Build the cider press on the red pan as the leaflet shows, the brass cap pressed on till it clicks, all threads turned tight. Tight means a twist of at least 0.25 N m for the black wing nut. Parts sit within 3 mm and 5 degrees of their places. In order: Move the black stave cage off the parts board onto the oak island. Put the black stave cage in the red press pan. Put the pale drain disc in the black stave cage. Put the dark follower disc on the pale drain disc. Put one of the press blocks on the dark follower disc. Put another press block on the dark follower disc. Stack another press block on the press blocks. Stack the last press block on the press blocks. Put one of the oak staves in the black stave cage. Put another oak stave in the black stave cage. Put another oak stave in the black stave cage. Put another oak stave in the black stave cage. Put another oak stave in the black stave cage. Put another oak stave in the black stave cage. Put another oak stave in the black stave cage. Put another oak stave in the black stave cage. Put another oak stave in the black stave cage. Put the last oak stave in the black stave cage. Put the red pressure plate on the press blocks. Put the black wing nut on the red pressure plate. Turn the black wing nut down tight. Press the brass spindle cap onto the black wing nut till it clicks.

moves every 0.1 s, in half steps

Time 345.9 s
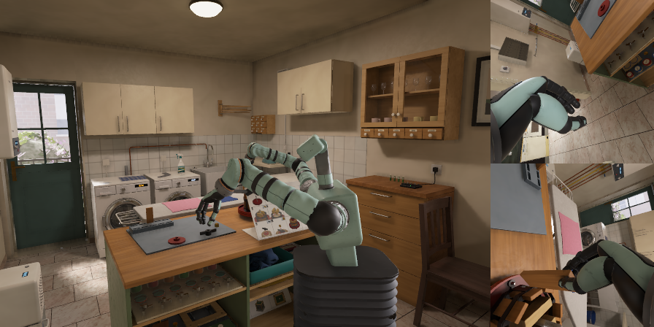C507 R503576721515593532409500542007t513529605i519548606m504549605e587559698 L467575486477593473578501437015t513474605i517446605m504447605e550560442

B462479458
B472484469
B483490481
hold
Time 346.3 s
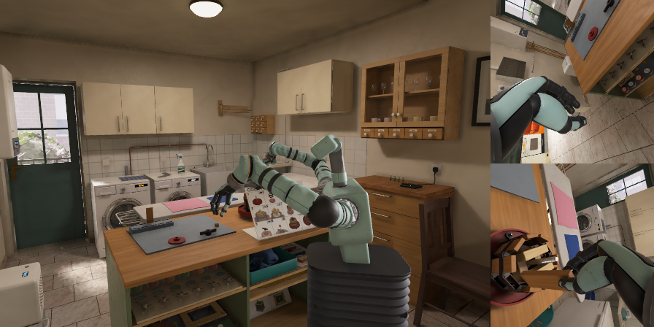C507 R534575736517594531414499551007t513529605i519548606m504549605e614559704 L475574505473593475571502430015t513474605i517446605m504447605e551560453

hold
hold
hold
hold
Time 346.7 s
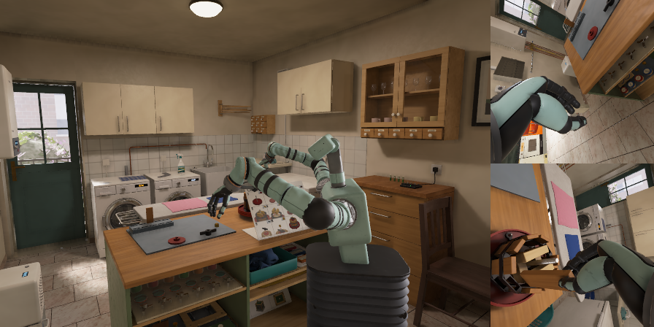C507 R532576735518593531414500551007t513529605i519548606m504549605e614559704 L472576504474594476571501430015t513474605i517446605m504447605e551560453

hold
Rt501515495i498491497
hold
hold
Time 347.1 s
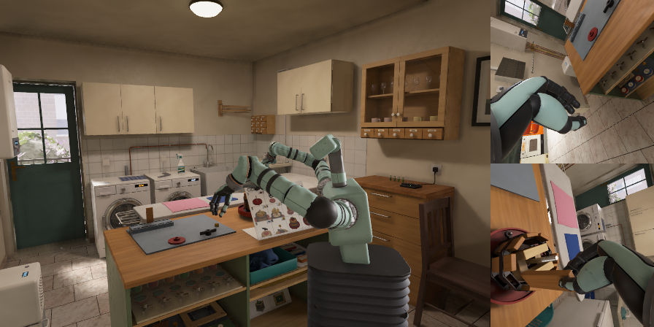C507 R533576735518593531414500551007t513529605i517549606m504549605e615559704 L474575505474593476571502430015t513474605i517446605m504447605e552560453

hold
R507514505
R511534509502500498500
R507546507
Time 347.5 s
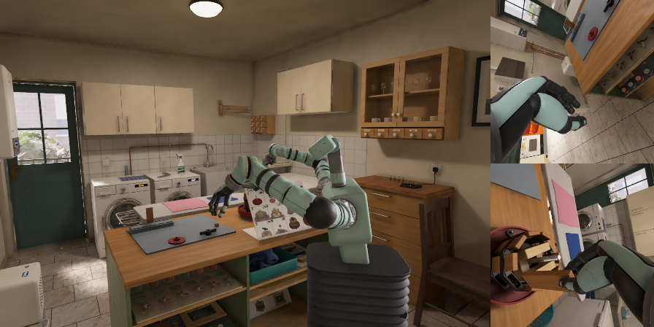C507 R533580736519593531414500551007t513529605i517549606m504549605e616558704 L473575505474593476571502430015t513474605i517446605m504447605e552560453

R504550502
R502546500
R502534500
R502516498
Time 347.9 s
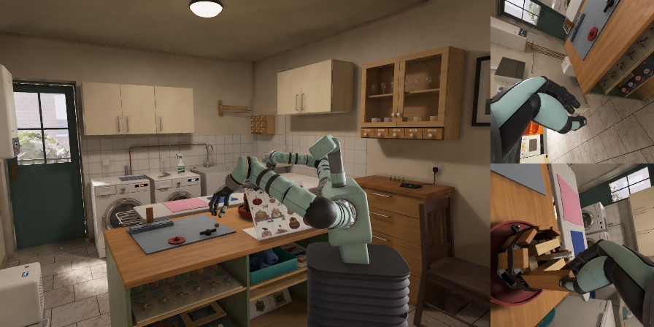C507 R534590737519593532414500551007t513529605i517549606m504549605e619557703 L473575505474593476571502430015t513474605i517446605m504447605e551560453

hold
hold
hold
R502498500
R504500499500496500500
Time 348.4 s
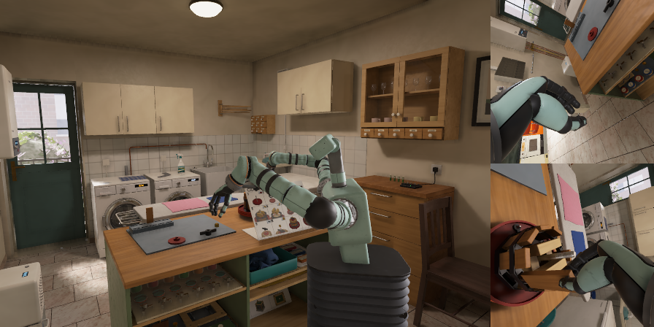C507 R534591737519593532414500551007t513529605i517549606m504549605e619557703 L473575505474593476571502430015t513474605i517446605m504447605e552560453

R504504499500494500500
R504506499500496500500
R504506499
R502506498
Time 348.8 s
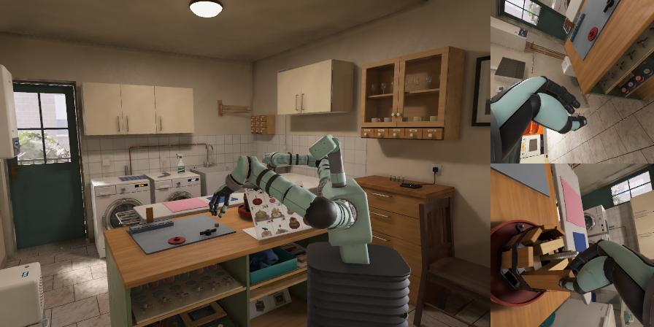C507 R534593737518593532412500548007t513529605i517549606m504549605e620556703 L473575505474593476571502430015t513474605i517446605m504447605e552560453

R502508498
R502506498
hold
hold
